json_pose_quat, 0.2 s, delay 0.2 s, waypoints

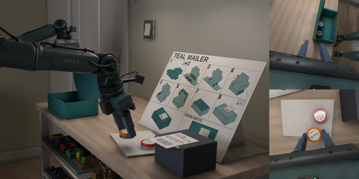R 505 -498 910, 36 1 -93, 2 -100 0, 46. L 594 178 1038, 1 -64 -77, -100 -1 0, 36. Base. Camera 43 -1301 1204, 51 84 -18, 86 -52 1
{"right": {"position": [0.505, -0.498, 0.910], "rotation": [0.003, -0.983, -0.010, -0.181], "gripper": 0.046}, "left": {"position": [0.594, 0.178, 1.038], "rotation": [0.239, 0.669, -0.661, 0.241], "gripper": 0.036}, "base": [0.000, 0.000, 0.000]}

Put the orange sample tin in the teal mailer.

{"right": {"position": [0.505, -0.498, 0.917], "rotation": [0.003, -0.984, -0.010, -0.180], "gripper": 0.043}, "left": {"position": [0.594, 0.178, 1.037]}}
